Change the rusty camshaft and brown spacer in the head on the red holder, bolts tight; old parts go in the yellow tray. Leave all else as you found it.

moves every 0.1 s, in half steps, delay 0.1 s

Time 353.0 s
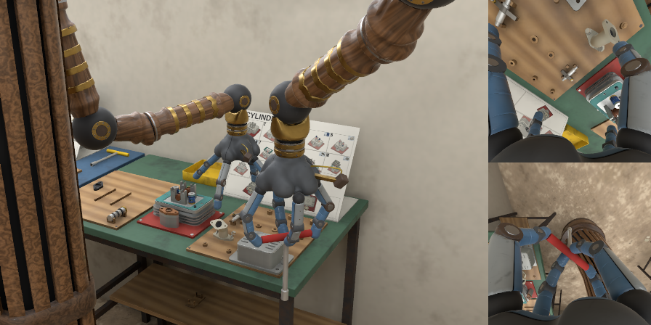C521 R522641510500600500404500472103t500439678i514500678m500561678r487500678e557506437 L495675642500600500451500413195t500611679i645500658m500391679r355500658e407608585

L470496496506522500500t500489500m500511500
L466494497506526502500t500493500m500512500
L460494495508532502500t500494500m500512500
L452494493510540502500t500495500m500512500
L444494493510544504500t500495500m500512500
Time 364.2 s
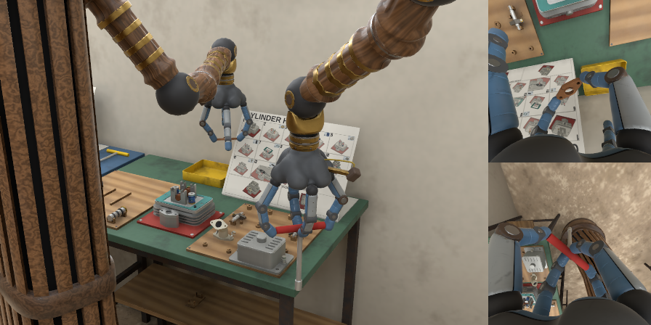C521 R530642520500600500403500477103t500439678i514500678m500561678r487500678e561506445 L485652703502600496401502487063t500541679i634500666m500458679r366500666e464584607

L433506595494468498500e518468602
L427508593494468498500e502472604
L429518585494470498500e492476602
L439530575496474498500e483480592
L455544555498480498500
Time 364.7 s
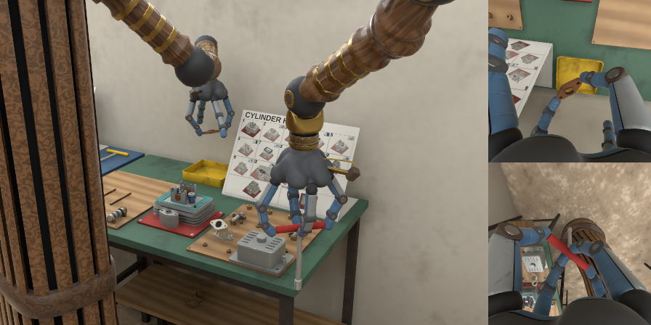C521 R530641520500600500403500477103t500439678i514500678m500561678r487500678e561506445 L468656728505599488409500459063t500541679i634500666m500458679r366500666e465577635

L472554532500488500500
L484562516500494500500e468514524
L492564506
L494566500502498500500
L496566498
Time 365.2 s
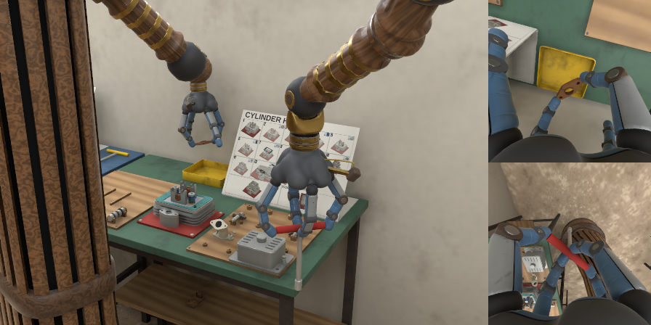C521 R530641520500600500403500477103t500439678i514500678m500561678r487500678e561506445 L463672736507599486412499452063t500541679i634500666m500458679r366500666e457579644

L498556498
L498540498502500498500
L498522498
L496508498
L498502498
